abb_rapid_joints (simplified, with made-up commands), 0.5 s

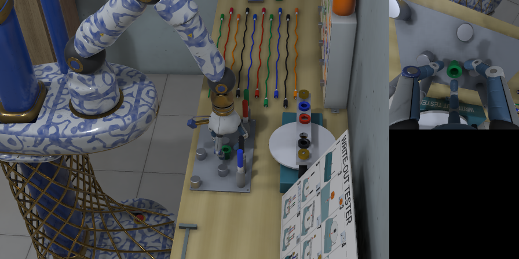R joints 19 37 9 122 -15 22 -71, 434 -70 39, 0 0 -100, 28 96 0, 45, tips 0 -31 146, 27 15 147, -26 15 146. Torso joints 574. Base. Camera 544 -1331 1302, -11 72 -68, 99 8 -7
MoveAbsJ [18.7,36.6,9.2,122.5,-14.6,21.8,-71.1], v10, fine, tool0;
g_MoveTo 45.5;
Set_thumb [0.0,-30.8,146.2];
Set_index [26.8,15.2,146.7];
Set_middle [-26.4,15.5,146.2];
Set_torso [574.3];
Set_base [0.0,0.0,0.0];

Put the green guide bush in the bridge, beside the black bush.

MoveAbsJ [18.5,37.0,9.0,122.5,-14.7,21.4,-71.0], v10, fine, tool0;
g_MoveTo 36.5;
Set_thumb [0.0,-26.8,146.2];
Set_index [21.5,12.6,146.7];
Set_middle [-22.4,13.5,146.2];
